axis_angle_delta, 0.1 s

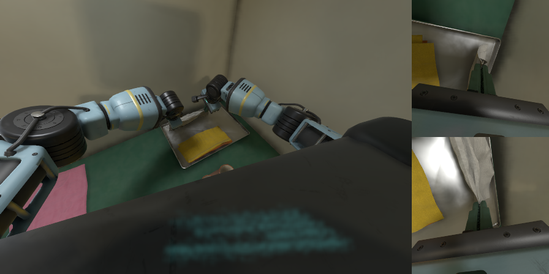R 648 -186 87, 39 10 -91, 88 23 41, 2. L 599 6 88, 40 9 -91, 88 23 41, 2. Base. Camera 114 -21 608, 56 -17 -81, -29 -96 0

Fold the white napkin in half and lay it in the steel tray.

right position: -0.6 -0.1 -0.3; rotation: -0.47 0.88 0.00 0.7; gripper: 0.4
left position: -0.7 -0.2 -0.4; rotation: -0.20 0.98 -0.01 0.6; gripper: 0.4
